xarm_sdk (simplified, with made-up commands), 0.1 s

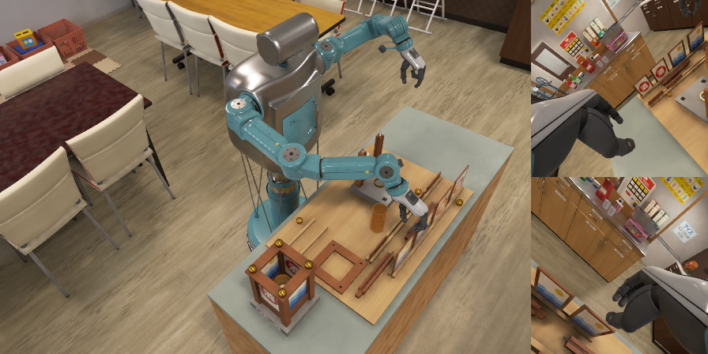R 713 -156 1043, 0 0 -100, 100 0 0, 22, tips 15 28 124, 21 65 125, 4 65 125. L 401 360 1154, -1 -1 -100, -100 0 1, 20, tips 15 -22 124, 15 -71 125, 6 -43 74. Base. Camera 973 -955 2101, -52 45 -73, 73 68 -10
right.set_servo_cartesian([713.1, -155.5, 1043.4, -179.9, 0.2, 90.2])
right.set_gripper_position(190)
right.move_thumb(15.4, 28.5, 123.9)
right.move_index(21.3, 65.1, 125.5)
right.move_middle(4.4, 64.8, 125.3)
left.set_servo_cartesian([401.2, 359.8, 1154.2, 179.6, -0.5, -89.9])
left.set_gripper_position(177)
left.move_thumb(15.1, -22.3, 124.3)
left.move_index(14.9, -71.2, 125.0)
left.move_middle(6.5, -43.4, 74.2)
base.move(0.0, 0.0, 0.0)

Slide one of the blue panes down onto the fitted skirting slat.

right.set_servo_cartesian([721.7, -170.5, 1004.4, -180.2, 0.3, 90.0])
right.set_gripper_position(189)
right.move_thumb(15.5, 28.9, 124.0)
right.move_index(21.2, 64.4, 125.4)
right.move_middle(4.5, 64.9, 125.3)
left.set_servo_cartesian([401.2, 360.0, 1154.4, 179.6, -0.5, -89.9])
left.move_thumb(15.2, -21.9, 124.3)
left.move_index(14.7, -71.3, 124.9)
left.move_middle(6.5, -43.4, 74.3)
